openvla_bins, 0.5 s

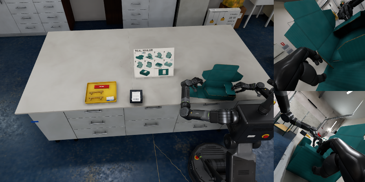R 937 -3 1831, -71 40 58, -69 -52 -50, 42, tips 15 18 125, 23 75 125, 6 75 125, -10 40 66, -21 39 60. L 625 -59 1910, 44 35 83, -73 67 10, 34, tips 15 -23 125, 23 -72 126, 6 -71 125, -10 -40 66, -21 -39 60. Base. Camera 1466, 0 -65 -76

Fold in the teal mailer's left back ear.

128 128 128 128 128 128 74 128 128 128 129 128 128 128 128 128 128 128 128 128 128 128 185 136 119 138 175 148 89 128 128 128 128 128 128 128 128 128 128 128 128 128 128 128 128 128 128
